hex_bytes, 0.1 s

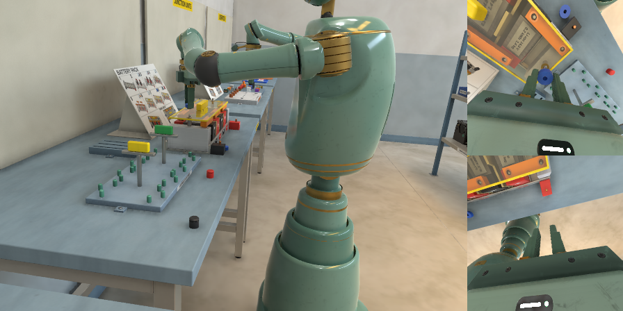R 87 166 1627, 1 100 0, 16 0 99, 20. L -144 224 1277, 1 100 0, 36 0 -93, 28. Base. Camera 397, 2 30 95, 100 -5 0

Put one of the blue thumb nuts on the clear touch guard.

800800800800800800D0C7F2804852800800800D96800800800
